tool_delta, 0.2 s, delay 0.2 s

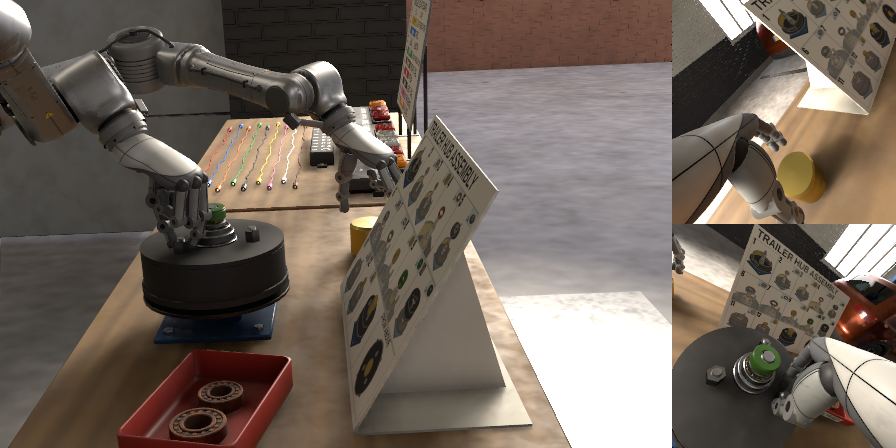R -222 349 1070, 0 100 0, 91 0 -40, 5, tips 16 35 134, 18 65 135, 7 48 68, -11 46 60. L 40 411 1377, 0 100 0, -87 0 50, 88, tips 10 1 134, 26 -103 135, 7 -103 136, -11 -43 71. Base. Camera 487, -1 30 95, 100 4 0

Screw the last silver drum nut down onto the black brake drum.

R490504463500500496503t499496500i499504499m500500502r500500502 L502501533501500500479t502488500i500512500m500511500r500500500 B500500499
